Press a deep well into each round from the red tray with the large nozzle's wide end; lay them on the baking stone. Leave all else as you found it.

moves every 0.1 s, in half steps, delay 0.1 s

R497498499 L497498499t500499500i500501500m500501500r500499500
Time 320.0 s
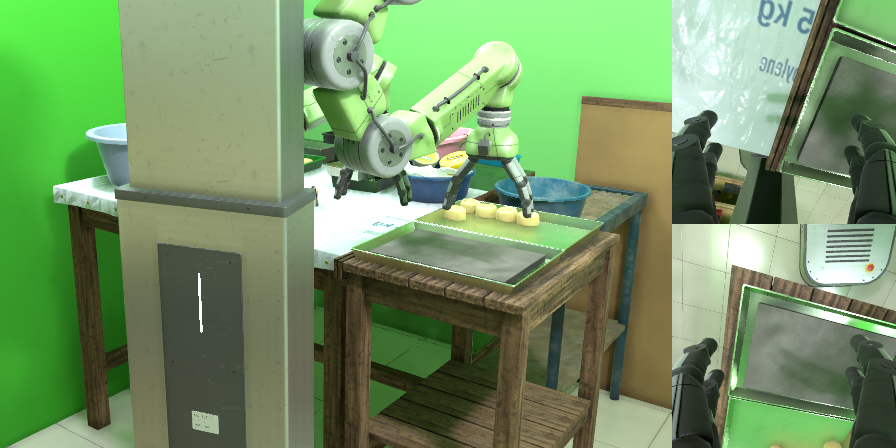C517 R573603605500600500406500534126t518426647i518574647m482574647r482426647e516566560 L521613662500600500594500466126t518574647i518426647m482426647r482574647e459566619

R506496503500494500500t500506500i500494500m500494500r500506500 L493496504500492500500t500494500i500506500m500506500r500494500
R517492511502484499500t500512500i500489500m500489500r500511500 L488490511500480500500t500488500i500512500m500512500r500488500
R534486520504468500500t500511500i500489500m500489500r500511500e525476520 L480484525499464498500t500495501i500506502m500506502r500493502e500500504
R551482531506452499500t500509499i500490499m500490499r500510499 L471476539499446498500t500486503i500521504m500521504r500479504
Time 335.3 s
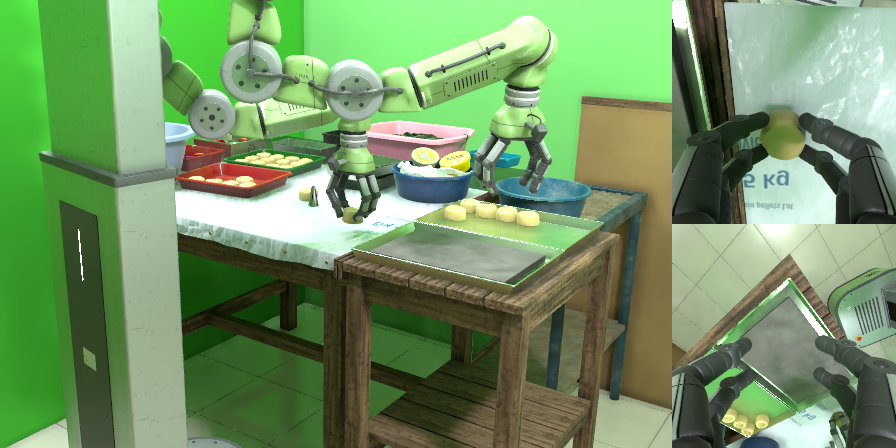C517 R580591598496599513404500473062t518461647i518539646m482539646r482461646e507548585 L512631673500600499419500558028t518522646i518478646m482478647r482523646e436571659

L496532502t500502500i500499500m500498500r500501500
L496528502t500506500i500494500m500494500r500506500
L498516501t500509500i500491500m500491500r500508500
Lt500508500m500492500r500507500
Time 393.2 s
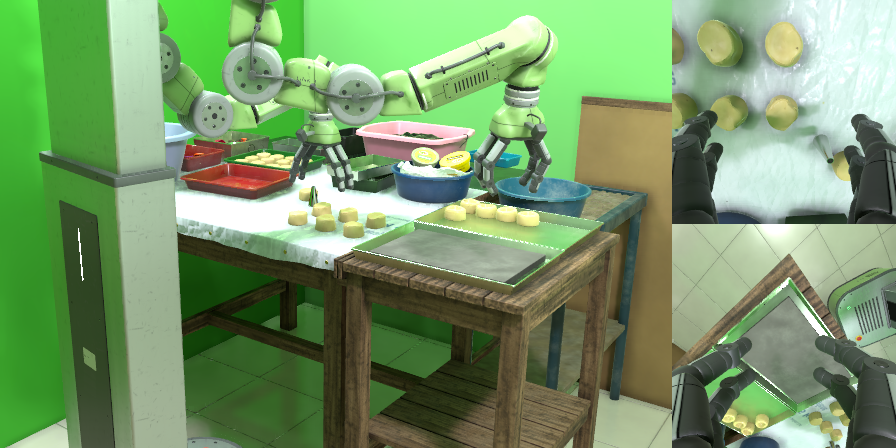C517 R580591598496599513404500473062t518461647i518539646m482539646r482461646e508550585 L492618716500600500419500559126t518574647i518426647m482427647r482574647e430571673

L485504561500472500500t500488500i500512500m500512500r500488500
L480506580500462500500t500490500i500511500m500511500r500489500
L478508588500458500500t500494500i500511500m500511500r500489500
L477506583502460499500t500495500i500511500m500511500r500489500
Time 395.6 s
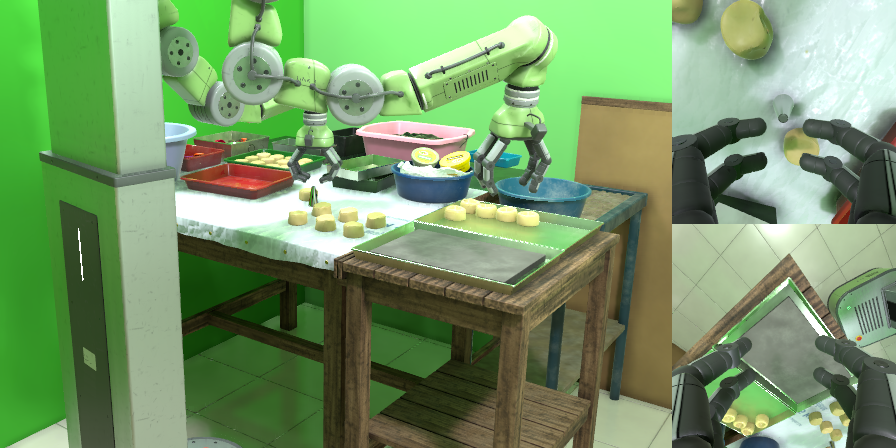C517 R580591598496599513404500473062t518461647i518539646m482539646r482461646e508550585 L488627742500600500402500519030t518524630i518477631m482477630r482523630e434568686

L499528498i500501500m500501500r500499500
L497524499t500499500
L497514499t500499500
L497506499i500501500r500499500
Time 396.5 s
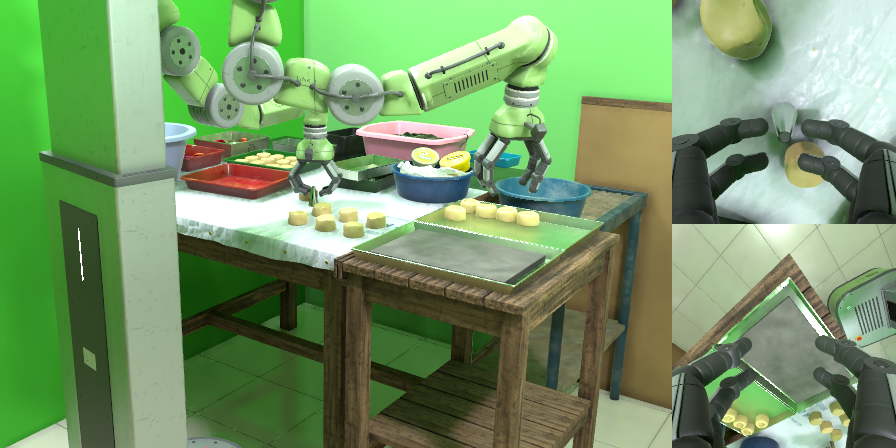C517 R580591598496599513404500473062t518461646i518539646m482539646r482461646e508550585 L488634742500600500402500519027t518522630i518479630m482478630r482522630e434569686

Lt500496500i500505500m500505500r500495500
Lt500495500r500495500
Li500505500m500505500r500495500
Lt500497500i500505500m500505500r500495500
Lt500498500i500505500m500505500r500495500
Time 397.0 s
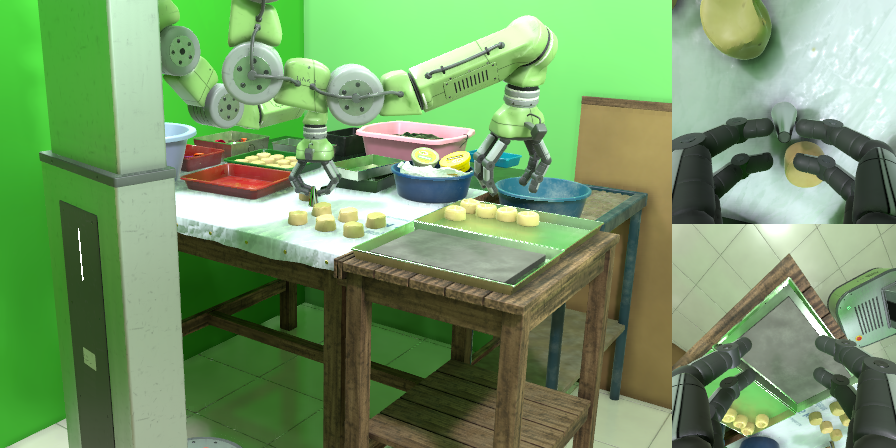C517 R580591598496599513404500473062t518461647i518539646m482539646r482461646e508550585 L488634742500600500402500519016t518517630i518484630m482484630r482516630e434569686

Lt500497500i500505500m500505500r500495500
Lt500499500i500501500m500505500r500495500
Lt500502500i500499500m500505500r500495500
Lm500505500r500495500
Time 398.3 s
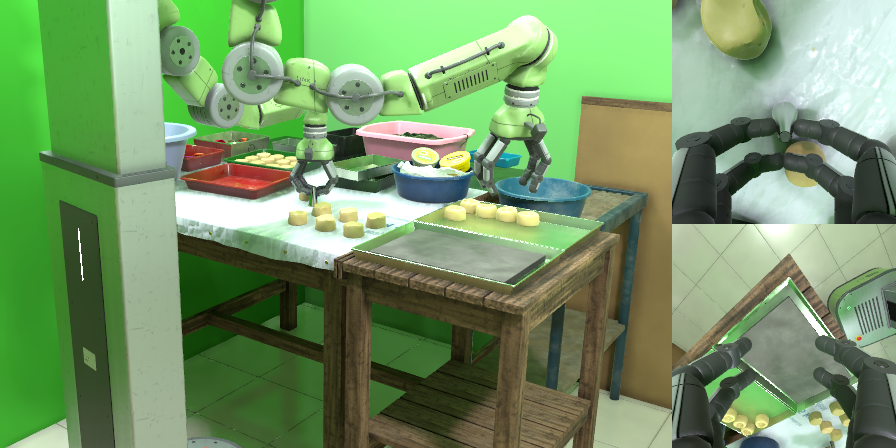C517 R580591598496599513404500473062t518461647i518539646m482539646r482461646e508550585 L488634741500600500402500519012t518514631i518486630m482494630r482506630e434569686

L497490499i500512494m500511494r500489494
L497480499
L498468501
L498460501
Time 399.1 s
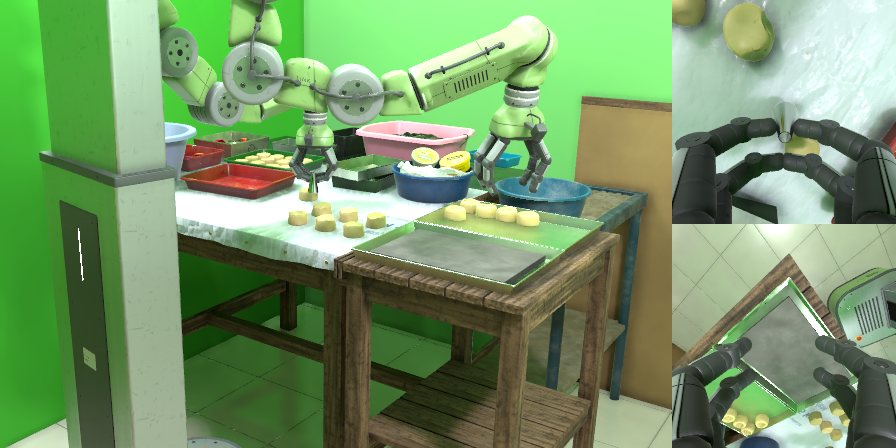C517 R580591598496599513404500473062t518461647i518539646m482539646r482461646e508550585 L488624741500600500402500519012t518514631i518486631m482494631r482505631e434568686

hold
L502498487
L507498471
L511498450
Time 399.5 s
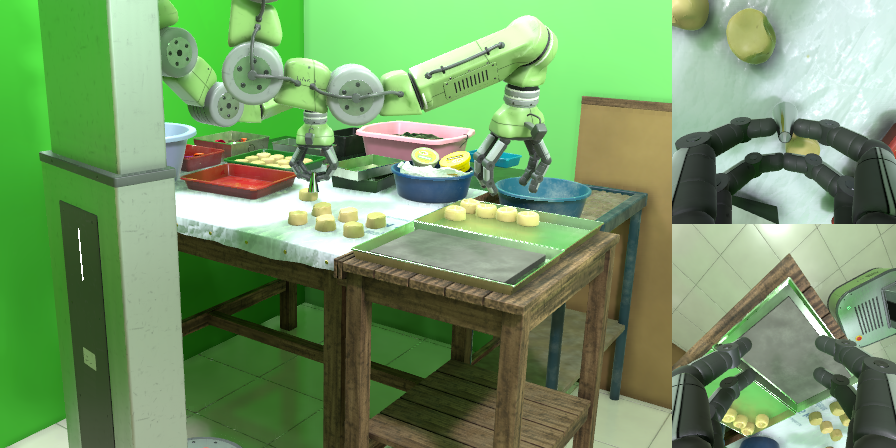C517 R580591598496599513404500473062t518461647i518539646m482539646r482461646e508550585 L489624739500600500402500519012t518514631i518486631m482494631r482505631e434569684

L515500432
L518500426
L516500430
L512500448
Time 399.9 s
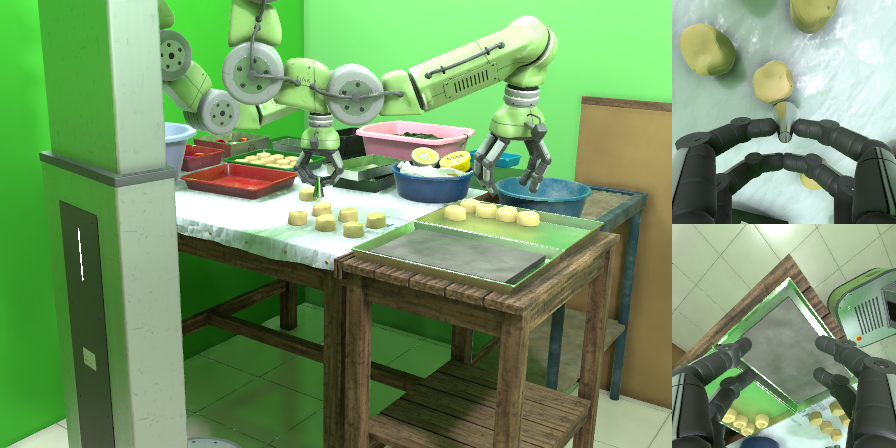C517 R580591598496599513404500473062t518461646i518539646m482539646r482461646e508550585 L492624724500600501402500519012t518514631i518486631m482494631r482505631e432572676

L507500464
L502500483
hold
L498498501
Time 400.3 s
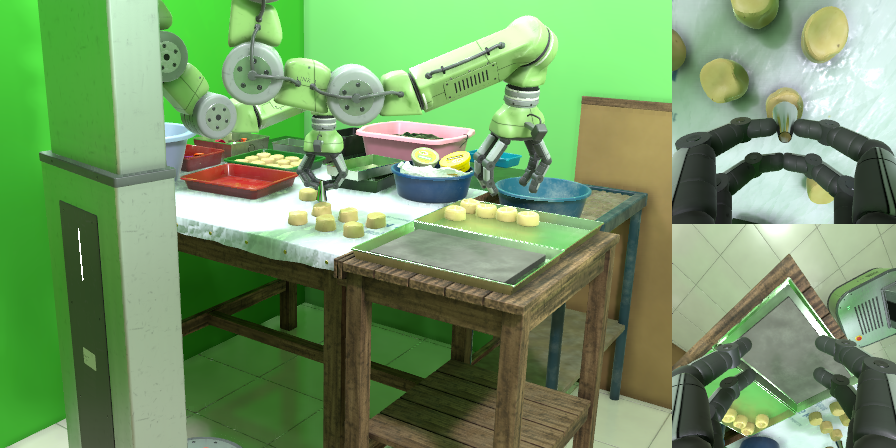C517 R580591598496599513404500473062t518461646i518539646m482539646r482461646e508550585 L494625719500600500402500519012t518514631i518486631m482494631r482505631e432573674

hold
L497500499
L497510499
L497522499
L500526500
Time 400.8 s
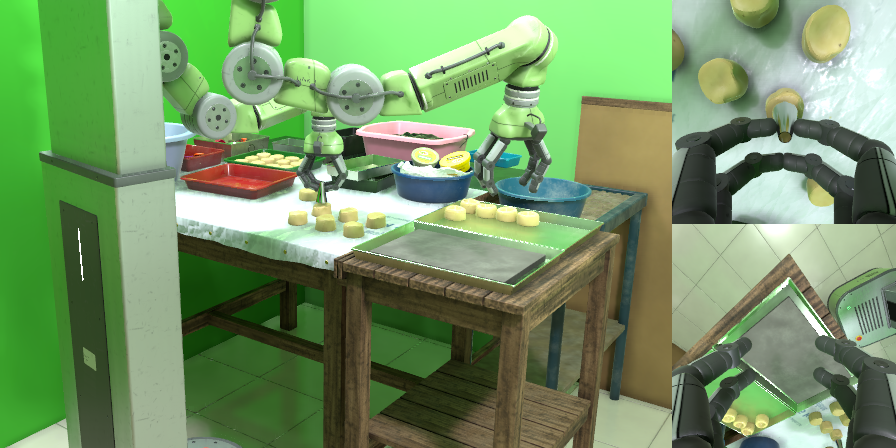C517 R580591598496599513404500473062t518461647i518539646m482539646r482461646e508550585 L494628719500600500402500519012t518514631i518486631m482494631r482505631e432573674

L498526501
L497524499
L495524498
L495518498
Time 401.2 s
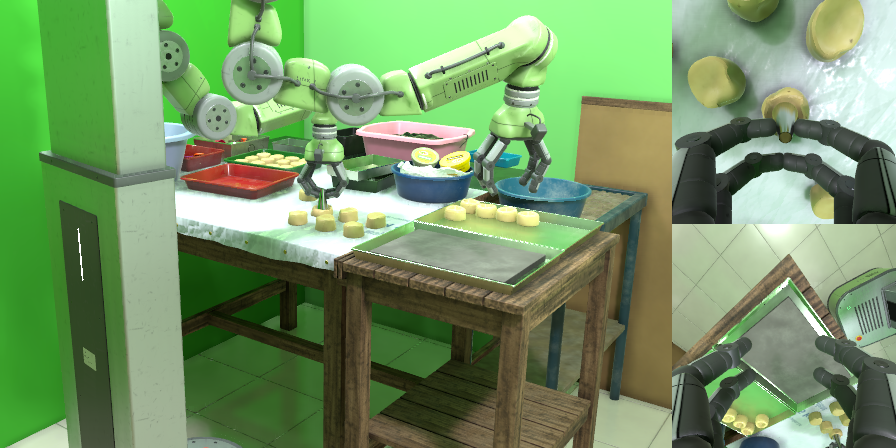C517 R580591598496599513404500473062t518461647i518539646m482539646r482461646e508550585 L494631719500600500402500519013t518515630i518486630m482494631r482505631e432573674

L495510498
L496490500
L497472499
L512462489
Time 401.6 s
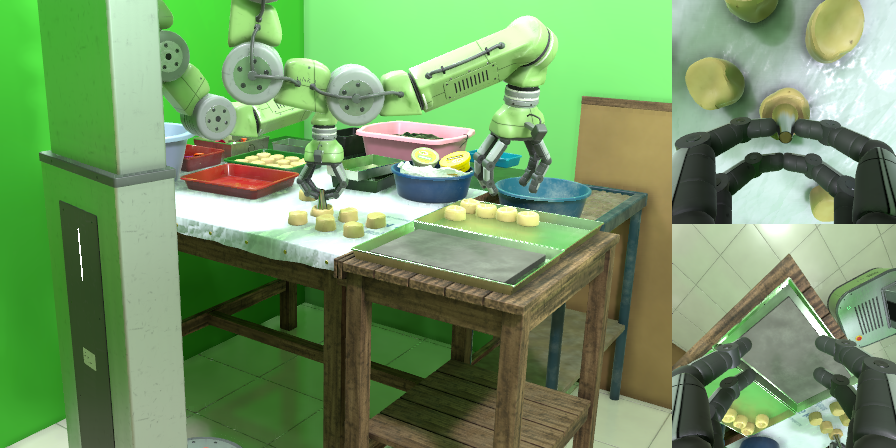C517 R580591598496599513404500473062t518461646i518539646m482539646r482461646e508550585 L494629719500600500402500519013t518515630i518486631m482494631r482505631e432573674

L530464476
L552478462
L565492453
L559500458
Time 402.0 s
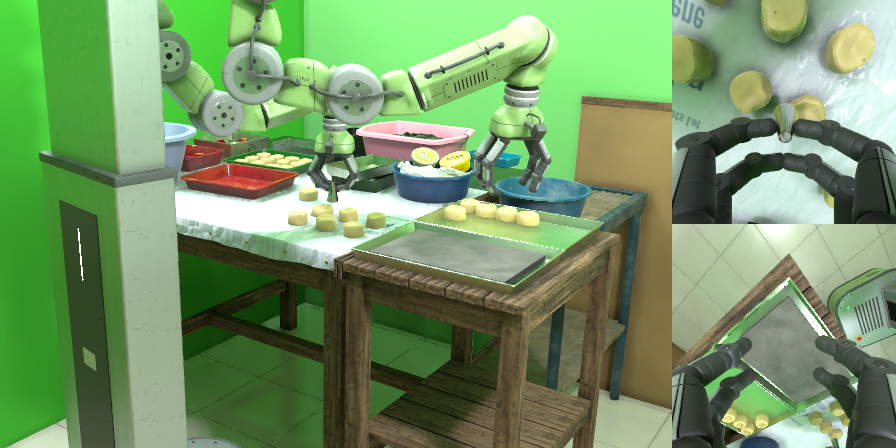C517 R580591598496599513404500473062t518461647i518539646m482539646r482461646e508550585 L504624712500600500402500519013t518515630i518486631m482494631r482505631e438570673

L539500472
L517500486
hold
hold
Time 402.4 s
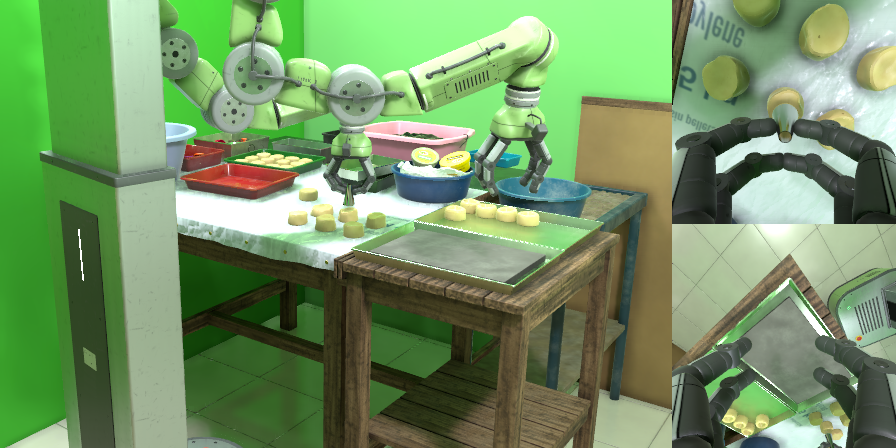C517 R580591598496599513404500473062t518461646i518539646m482539646r482461646e508550585 L510625708500600500402499519013t518515630i518486631m482494631r482505631e442569673

hold
L497506499496500500500
L498516501491500500500
L496522502488500502500
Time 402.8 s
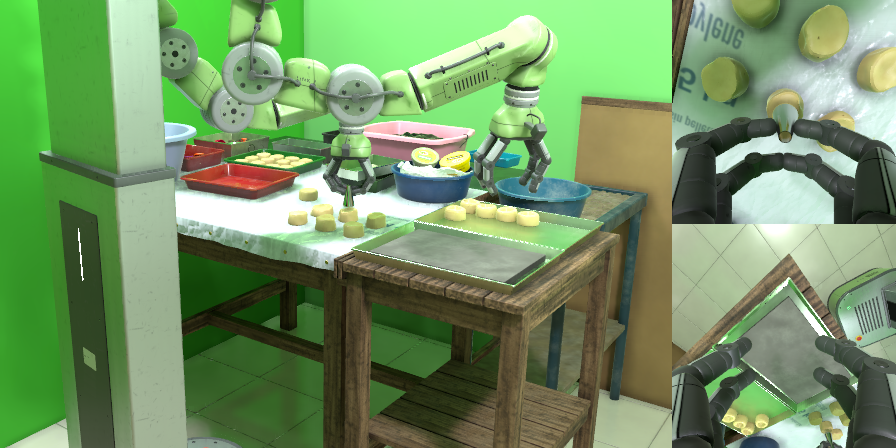C517 R580591598496599513404500473062t518461647i518539646m482539646r482461646e508550585 L510626708499600497402500519013t518515630i518486631m482494631r482505631e442569674

L496522502488500502500
L497520499
L497520499
L495524498
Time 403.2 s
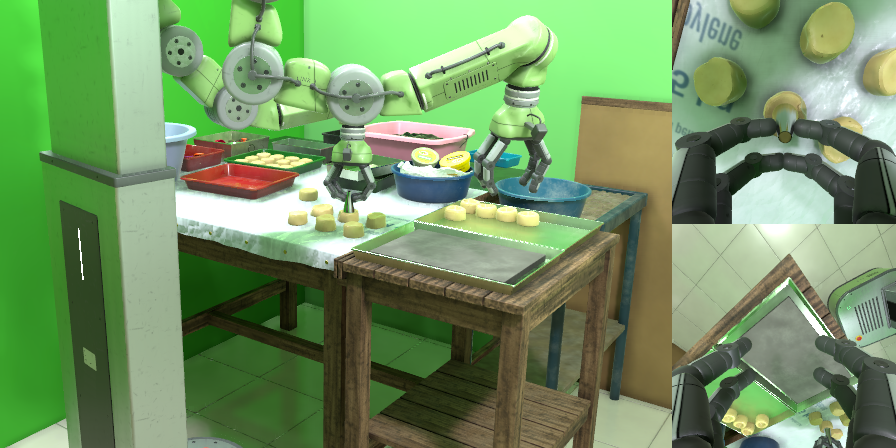C517 R580591598496599513404500473062t518461646i518539646m482539646r482461646e508550585 L510630708498600491402500519013t518515630i518486631m482494631r482505631e444568676

L496524500
L496518500
L495510498500500500500
L495492498
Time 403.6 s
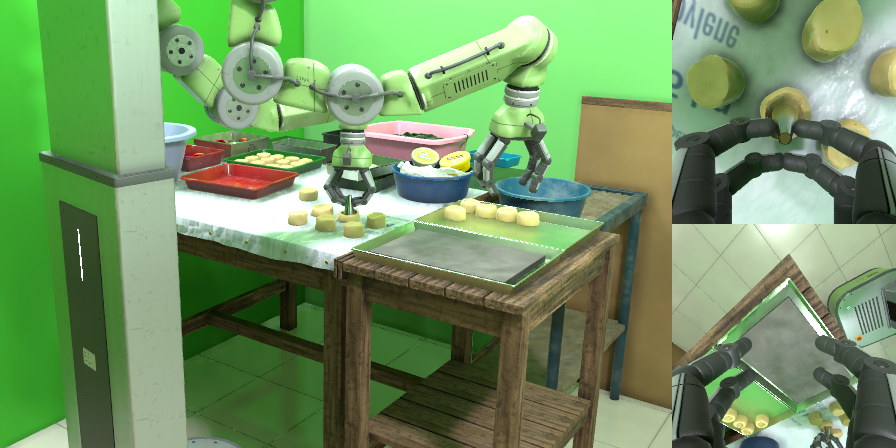C517 R580591598496599513404500473062t518461647i518539646m482539646r482461646e508550585 L510632708498600491402500519013t518515630i518486630m482494631r482505631e444568676

L496474497
L512464489
L529462475
L550476459
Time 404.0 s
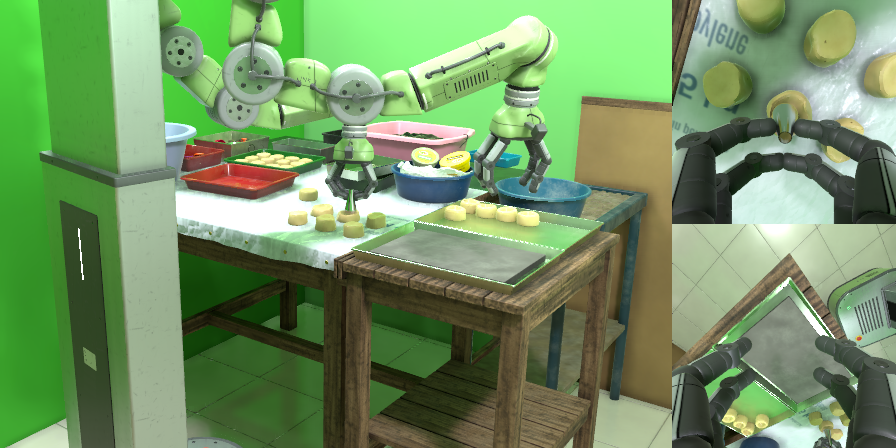C517 R580591598496599513404500473062t518461647i518539646m482539646r482461646e508550585 L513626706498600491402500519013t518515630i518486631m482494631r482505631e445567675

L565492448
L558500456
L538500470
L516500484
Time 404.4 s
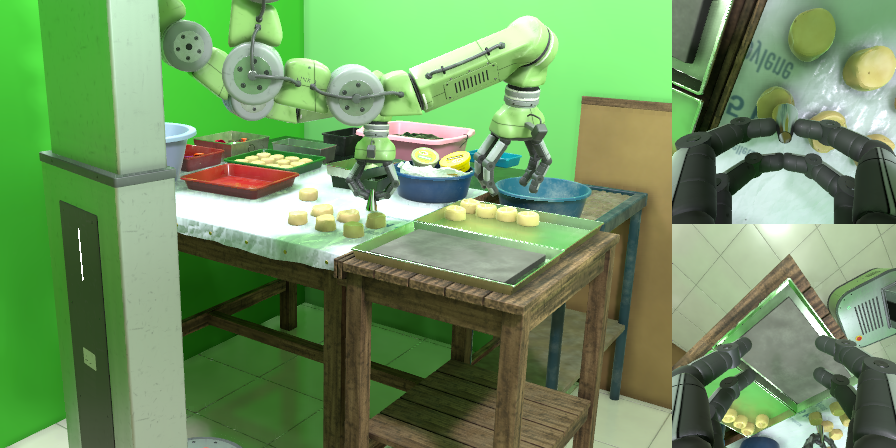C517 R580591598496599513404500473062t518461647i518539646m482539646r482461646e508550585 L525626696498600491402499519013t518515630i518486631m482494631r482505631e454562674

hold
hold
hold
L500508500504500498500
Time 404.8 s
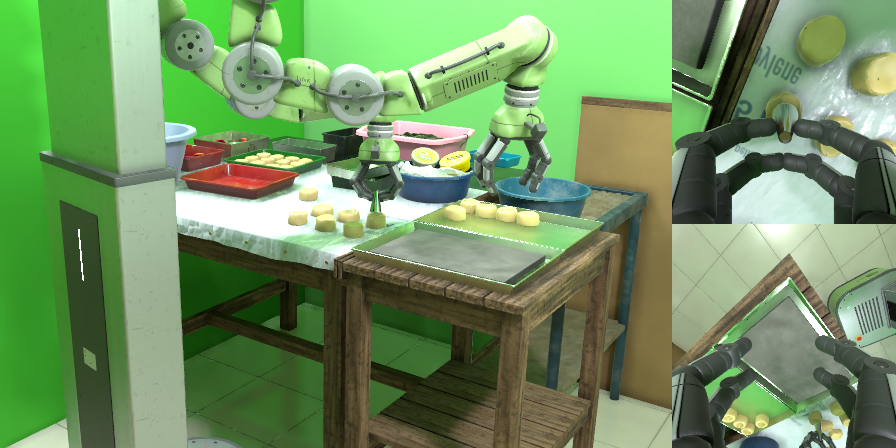C517 R580591598496599513404500473062t518461647i518539646m482539646r482461646e508550585 L526626696498600491402500519013t518515630i518486631m482494631r482505631e454561673

L501518497508500498500
L498522496
L497522499504500498500
L496524500
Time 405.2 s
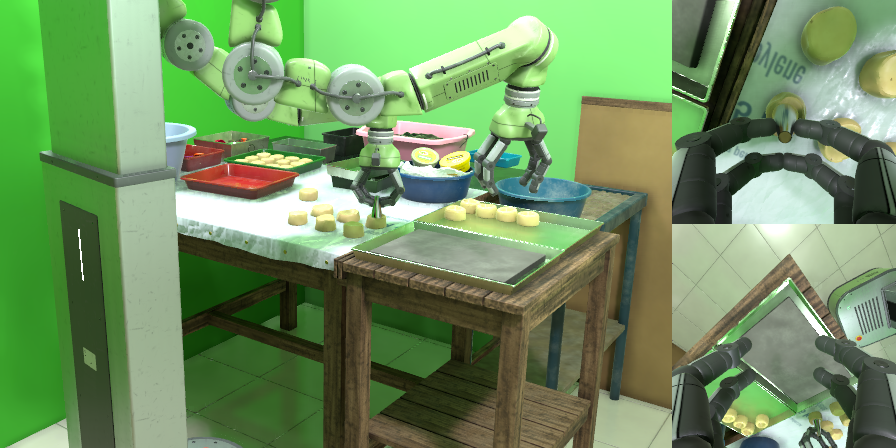C517 R580591598496599513404500473062t518461647i518539646m482539646r482461646e508550585 L526630696499600495402500519013t518515630i518486631m482494631r482505631e454562672

L496524500
L494518501
L494512501
L494498501
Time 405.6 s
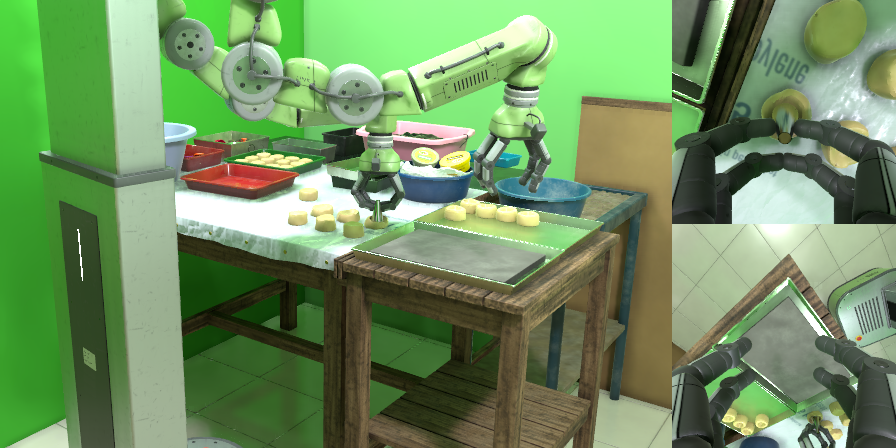C517 R580591598496599513404500473062t518461646i518539646m482539646r482461646e508550585 L527632696500600495402501519013t518515630i518486630m482494631r482505631e454562672

L493482499
L489468492
L485460481
L469472460
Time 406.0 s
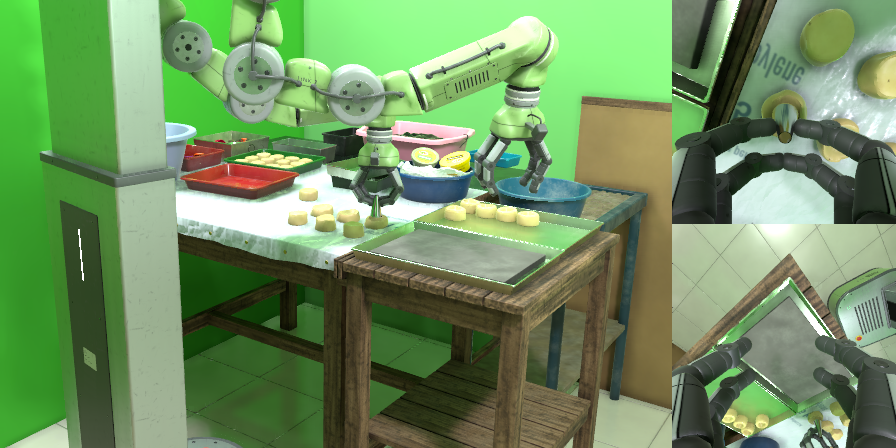C517 R580591598496599513404500473062t518461647i518539646m482539646r482461646e508550585 L524625693500600496402501519013t518515630i518486631m482494631r482505631e452564671

L455488443t500492497i500513493r500489493
L450498434
L453502439
L465502453
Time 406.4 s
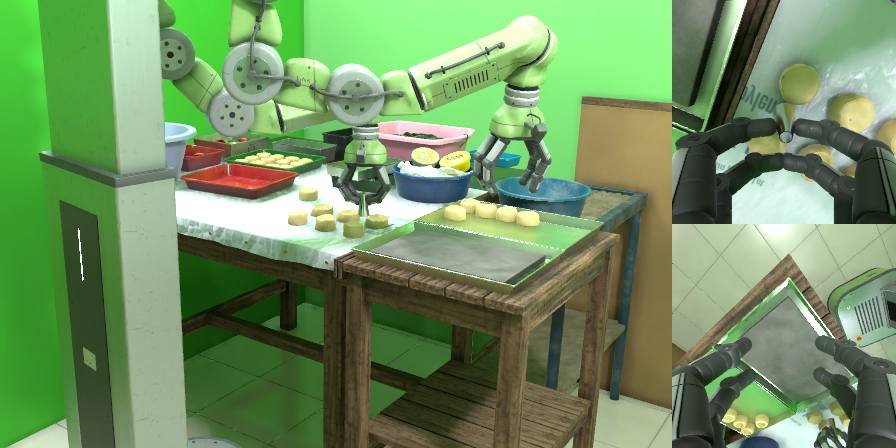C517 R580591598496599513404500473062t518461646i518539646m482539646r482461646e508550585 L514625680500600496402501519013t518515631i518486631m482494631r482505631e441571664

L475502468
L487500484
hold
hold
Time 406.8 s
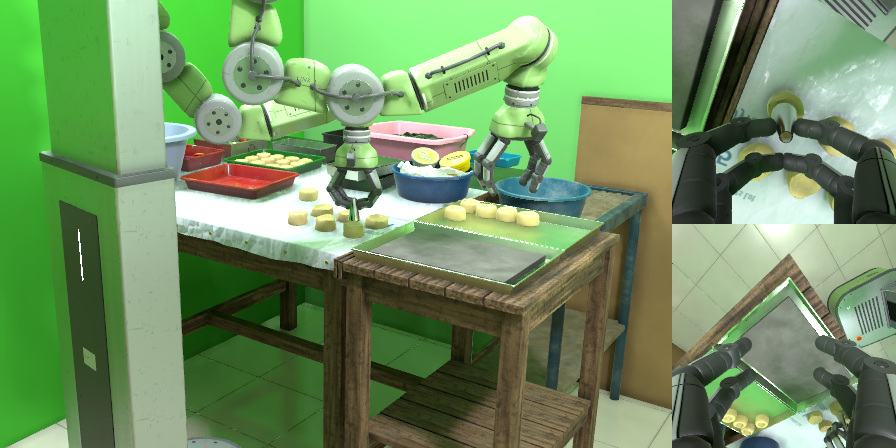C517 R580591598496599513404500473062t518461647i518539646m482539646r482461646e508550585 L513625677500600496402501519013t518515631i518486631m482494631r482505631e438573662

hold
L496512500
L496524500
L496526500
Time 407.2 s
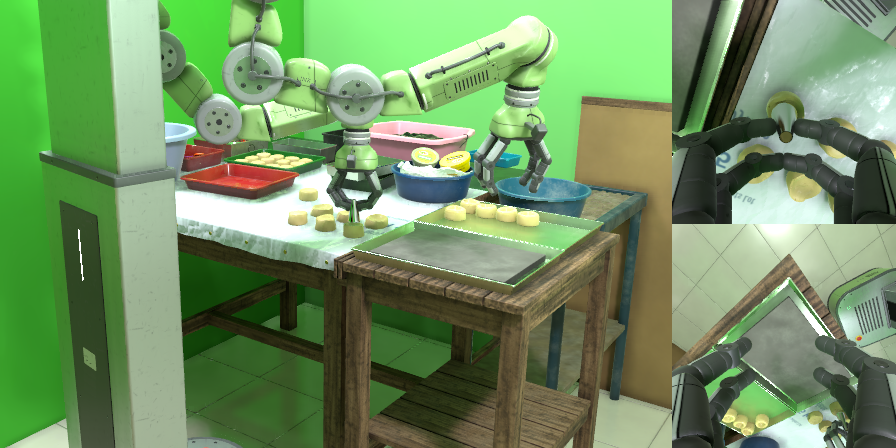C517 R580591598496599513404500473062t518461647i518539646m482539646r482461646e508550585 L512628677499600495402500519013t518515631i518486631m482494631r482505631e438573662

L498522501500500500500
L496524500
L496524500
L496518500
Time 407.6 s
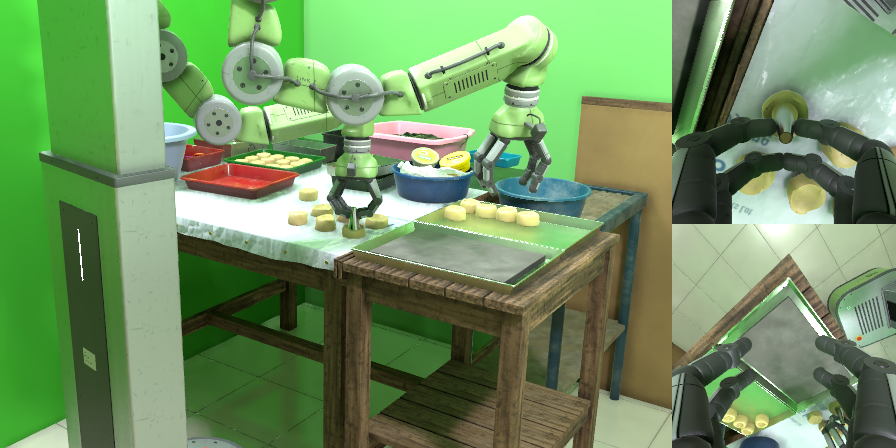C517 R580591598496599513404500473062t518461647i518539646m482539646r482461646e508550585 L513632677499600495402500519013t518515631i518486630m482494631r482505631e438573662

L494510501
L494492501
L492474502
L482462512
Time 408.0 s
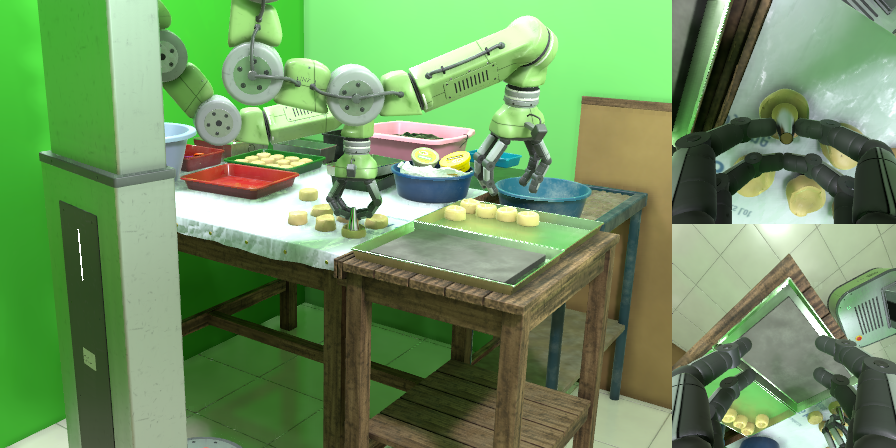C517 R580591598496599513404500473062t518461646i518539646m482539646r482461646e508550585 L512629677499600495402500519013t518515632i518486631m482494631r482505631e438573662

L465462524
L442478539
L430494550
L438502545
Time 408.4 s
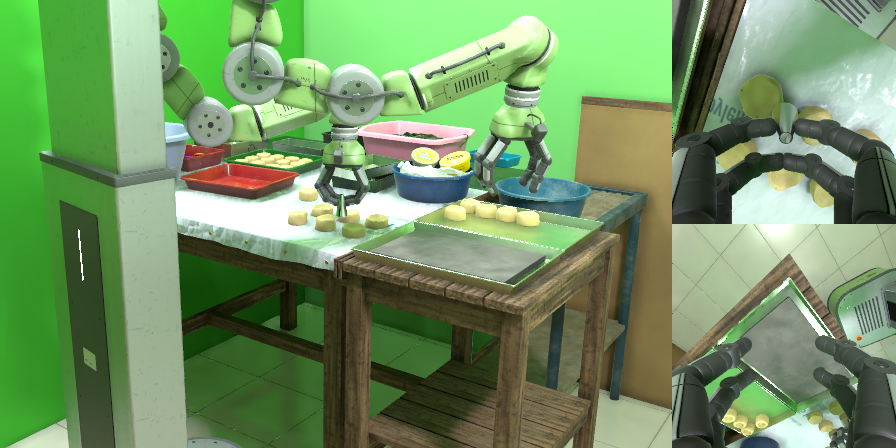C517 R580591598496599513404500473062t518461647i518539646m482539646r482461646e508550585 L502625685500600495402501519013t518515632i518486631m482494631r482505631e430575663

L457502530
L478500514
L491500505
hold
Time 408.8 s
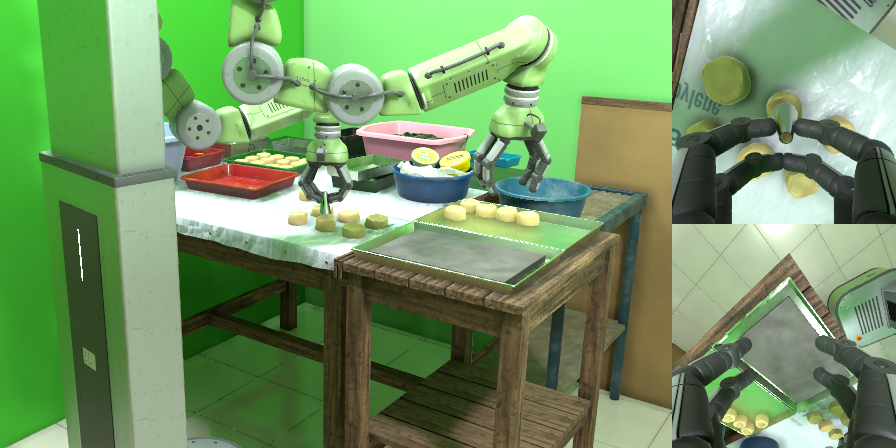C517 R580591598496599513404500473062t518461647i518539646m482539646r482461646e508550585 L496625689499600495402500519013t518515632i518486631m482494631r482505631e426576663

hold
L497512499503500501500
L500526500
L499528498
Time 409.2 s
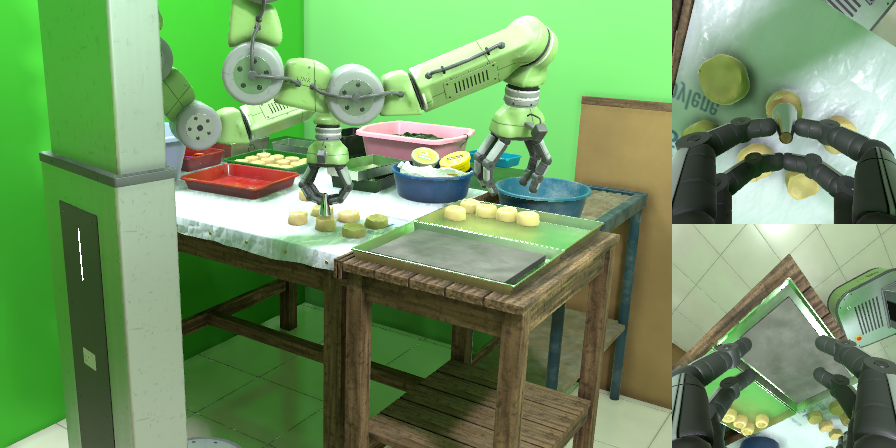C517 R580591598496599513404500473062t518461647i518539646m482539646r482461646e508550585 L497628689499600497402499519013t518515632i518486631m482494631r482505631e426576663

L497524499
L497524499t500492495i500512494
L496524502
L496520500
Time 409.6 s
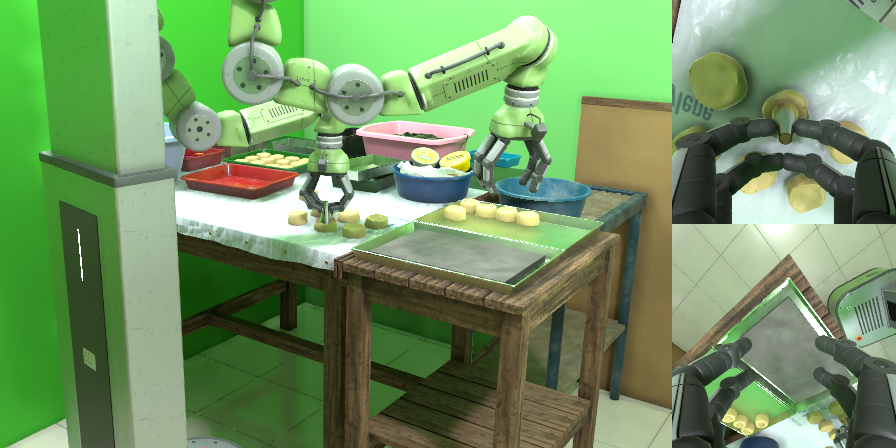C517 R580591598496599513404500473062t518461647i518539646m482539646r482461646e508550585 L497631689499600496402500519013t518515631i518486630m482494631r482505631e426577663

L496510500
L493490499
L492472502
L481464511
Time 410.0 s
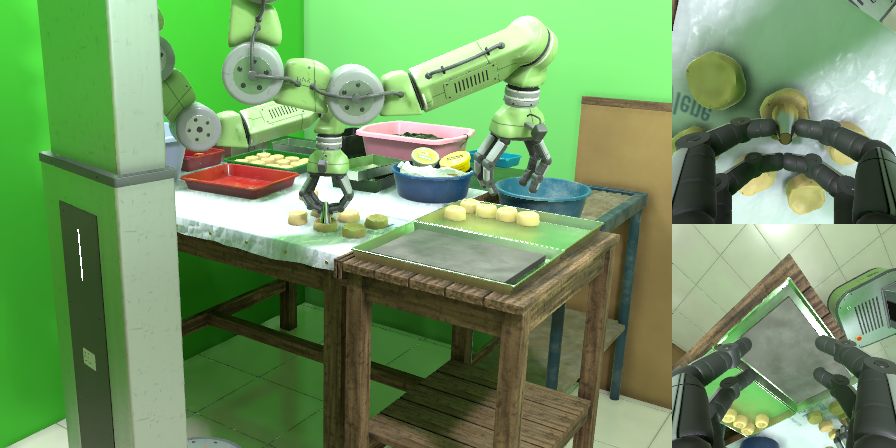C517 R580591598496599513404500473062t518461647i518539646m482539646r482461646e508550585 L496629689499600496402499519013t518515631i518486631m482494631r482505631e426577663

L462464523
L439480538
L429494549
L439500543500500500500
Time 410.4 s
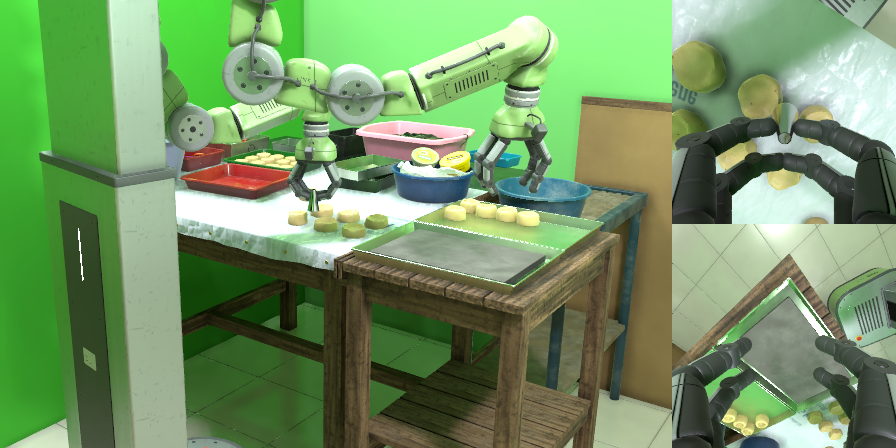C517 R580591598496599513404500473062t518461647i518539646m482539646r482461646e508550585 L484625698500600496402500519013t518515631i518486631m482494631r482505631e419577663

L457500530
L476502515
hold
hold
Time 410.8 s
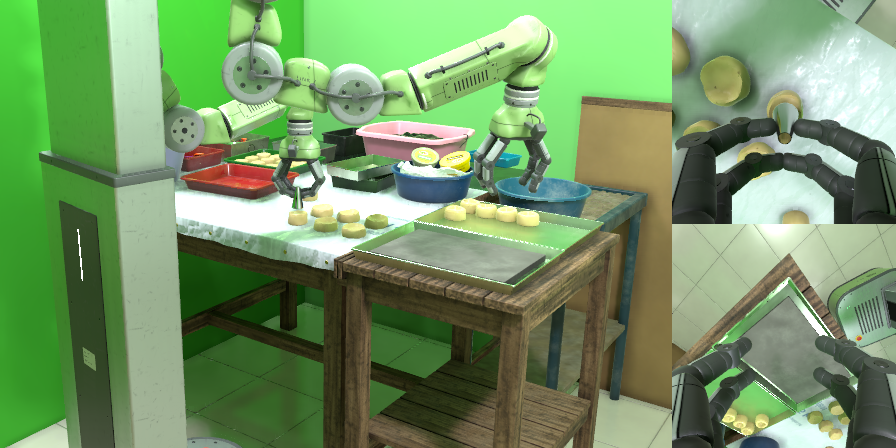C517 R580591598496599513404500473062t518461646i518539646m482539646r482461646e508550585 L480625701500600496402500519013t518515631i518486631m482494631r482505631e417578662

hold
L500512500
L500524500
L500528500
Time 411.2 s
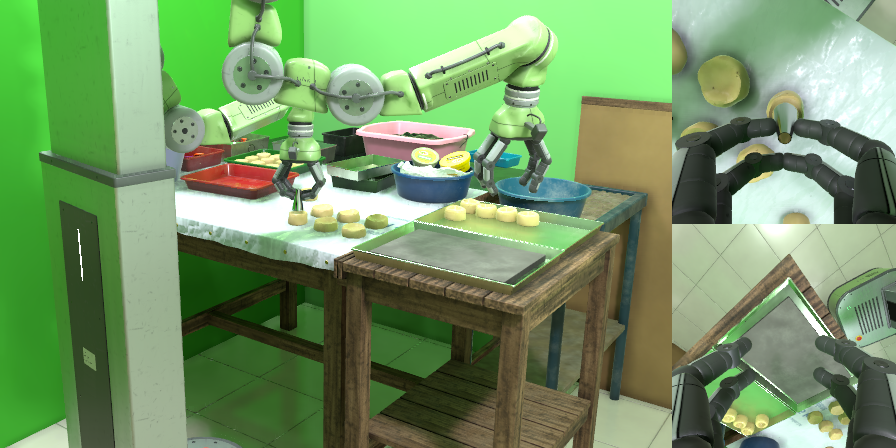C517 R580591598496599513404500473062t518461647i518539646m482539646r482461646e508550585 L480628701499600496402500519013t518515631i518486631m482494631r482505631e417578662

L498524501
L497524499
L495524498
L495520498
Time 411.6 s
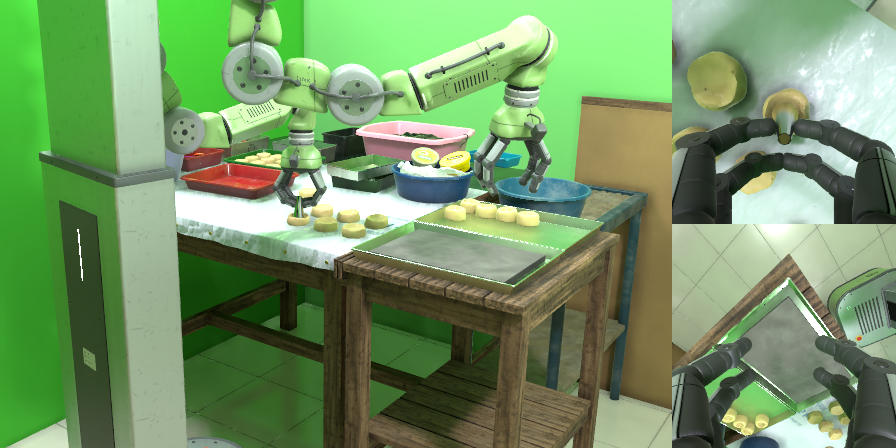C517 R580591598496599513404500473062t518461647i518539646m482539646r482461646e508550585 L481632701499600496402500519013t518515630i518486631m482494631r482505631e417579662

L496512500
L495496498
L495478498
L496458500
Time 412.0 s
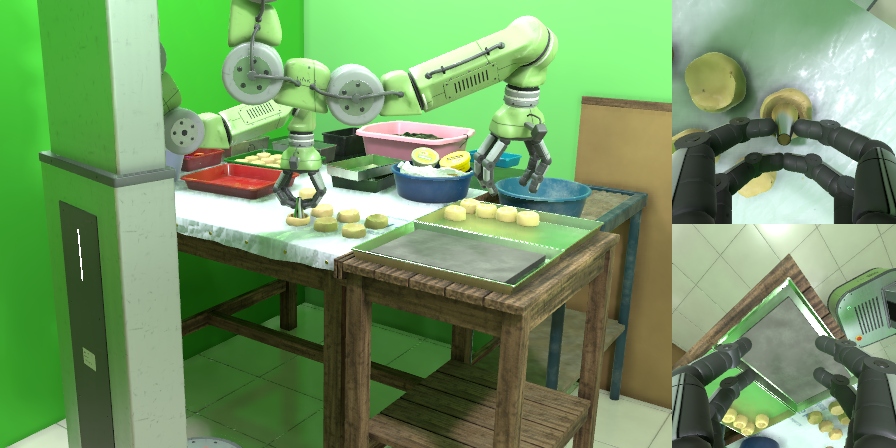C517 R580591598496599513404500473062t518461647i518539646m482539646r482461646e508550585 L480630701499600496402500519013t518515631i518486631m482494631r482505631e416579662

L497442499
L497448499
L497464499
L498482501
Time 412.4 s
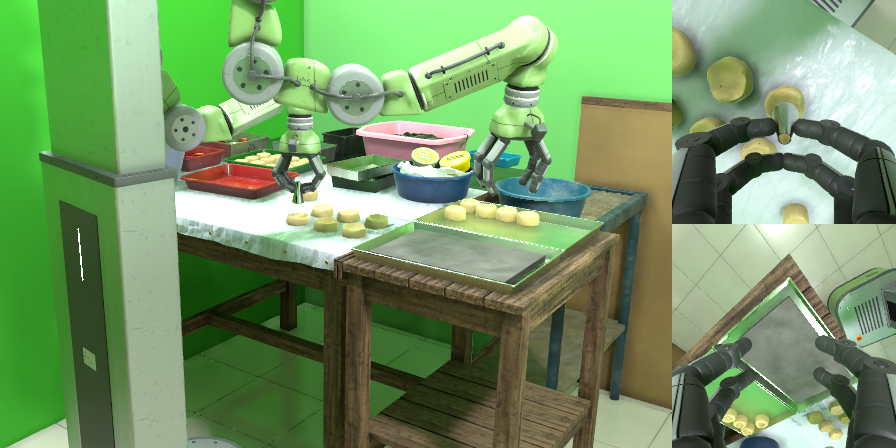C517 R580591598496599513404500473062t518461647i518539646m482539646r482461646e508550585 L480620701500600497402500519013t518515631i518486631m482494631r482505631e417577663

hold
hold
hold
R489502513500510500500 L485496510
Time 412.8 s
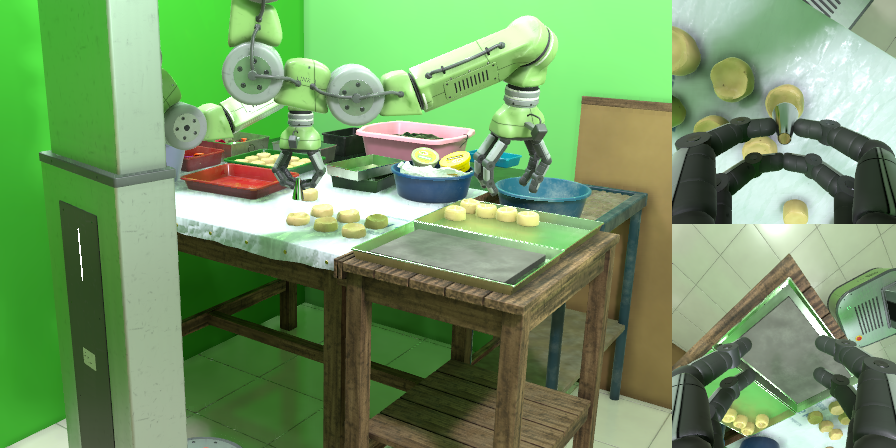C517 R580591599497599513404500474062t518461647i518539646m482539646r482461646e508550585 L480620701499600497402500519013t518515631i518486631m482494631r482505631e418576663

R479508528498522501500 L471496525
R467516548499536503500 L450494546
R458520564499548503500 L433494560502500499500
R451524577497558504500 L424492569
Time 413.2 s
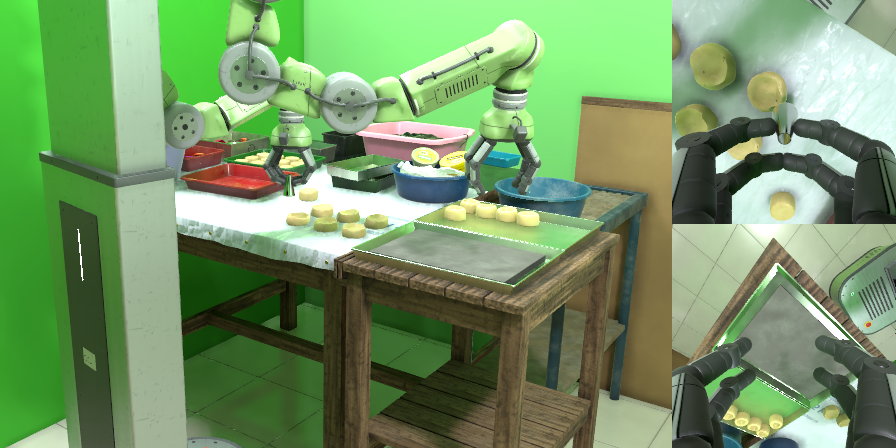C517 R573595610499599513400498503062t518461647i518539646m482539646r482461646e503556587 L469619712500600497402501519013t518515631i518486631m482494631r482505631e414576663

R447526582497562504500 L420492574503500501500
R447528582497564504500 L418492575
R449530581497564504500 L420492574504500503500
R450528583498564505500 L425492571505500502500
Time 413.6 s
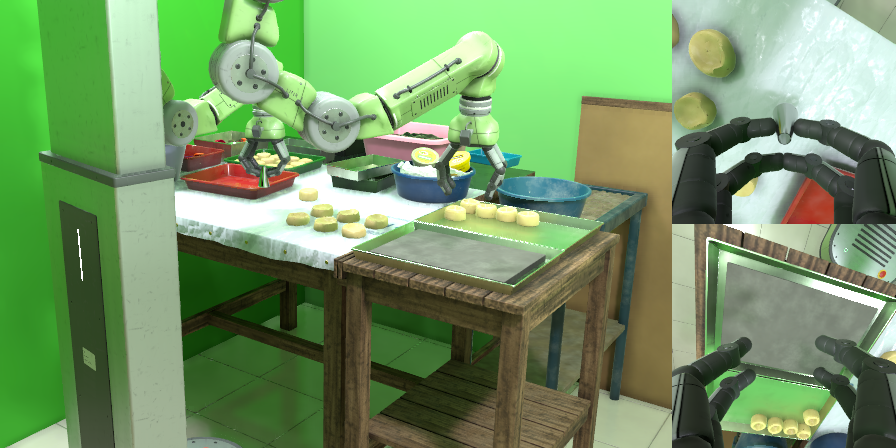C517 R564601626502599510410497543062t518461647i518539646m482539646r482461646e495564592 L454617726500600498402501519013t518515631i518486631m482494631r482505631e412575666

R450528583500564504500 L430492564
R450526583499564503500 L446494548503500501500
R447528582500564504500 L465496531
R449528581500564504500 L483498514
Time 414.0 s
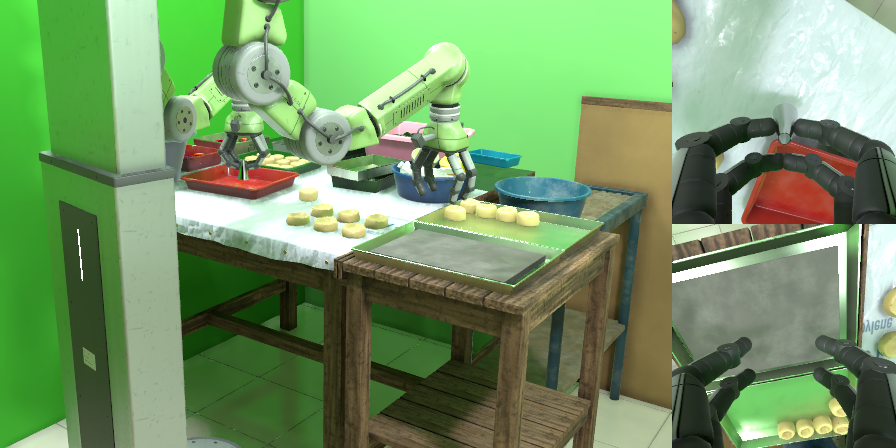C517 R553607644503600507439496579062t518461647i518539646m482539646r482461646e492570597 L443616737500600499402500519013t518515631i518486631m482494631r482505631e411574670

R451528582500564504500 L493498504
R451526582500564504500
R449526581499564503500
R449526581497564504500
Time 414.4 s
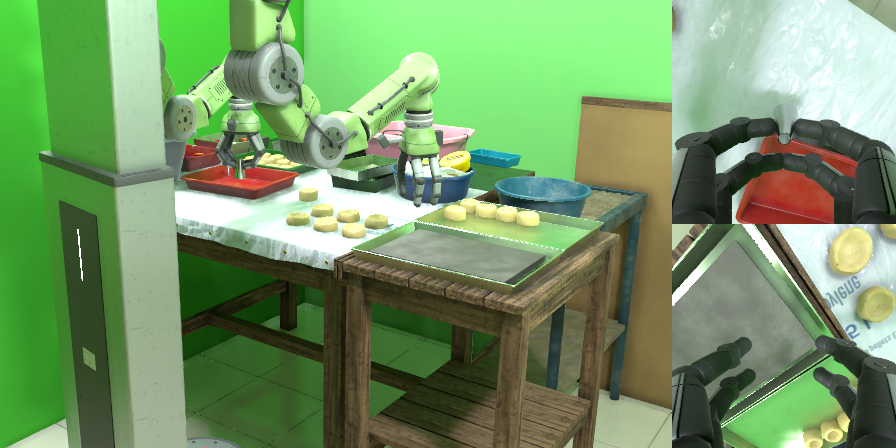C517 R542613661504600504483497598062t518461647i518539646m482539646r482461646e491573604 L442616737500600500402500519013t518515631i518486631m482494631r482505631e411574670

R450526583500564504500
R451526582500564504500
R450526580500562504500
R455526575499560503500
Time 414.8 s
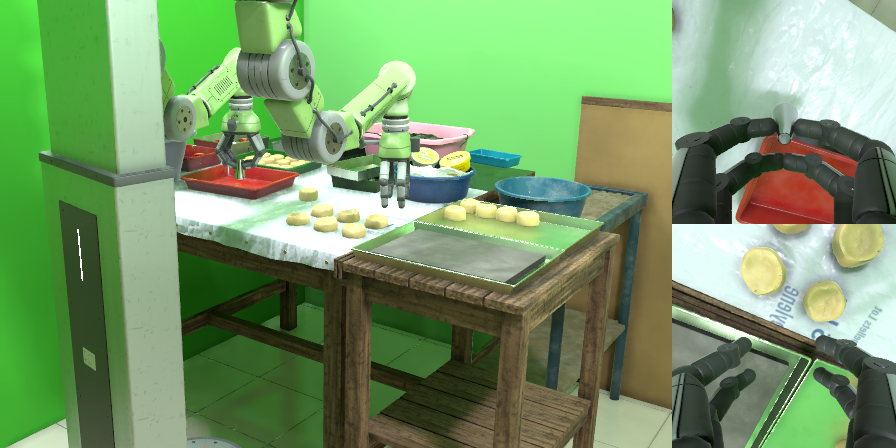C517 R532619679502600500529499596062t518461646i518539646m482539646r482461646e491572614 L442616737500600500402500519013t518515631i518486631m482494631r482505631e411574670

R460522568499554503500
R469516551501540502500
R479510532503526501500
R492504514503514501500 L501498497
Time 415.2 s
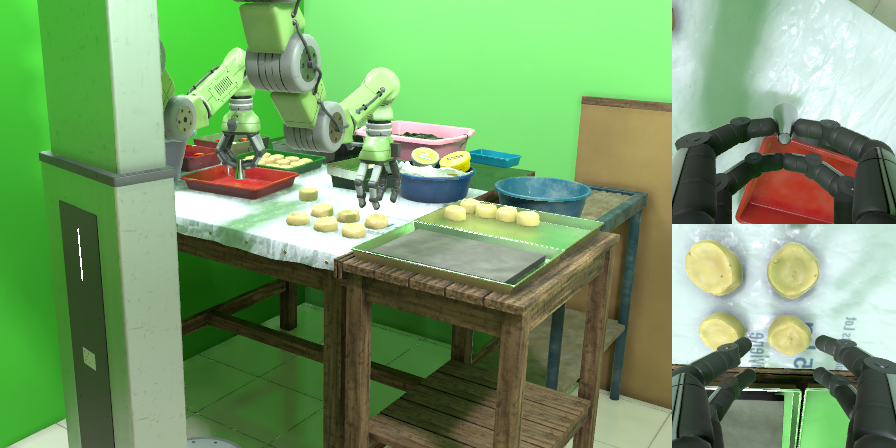C517 R524624692501600499558501582062t518461646i518539646m482539646r482461646e491569623 L442616738500600500402500519013t518515631i518486631m482494631r482505631e411574670

hold
Li500513492
hold
hold
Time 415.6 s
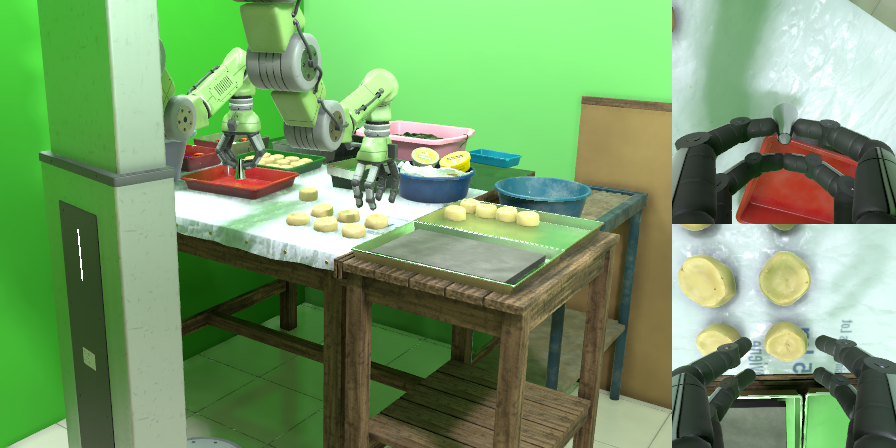C517 R525624692501600499559500581062t518461646i518539646m482539646r482461646e491569623 L442616737500600500402500519013t518515631i518486631m482494631r482505631e411574670

R499498498 L499498498
L501498497
hold
L500498496
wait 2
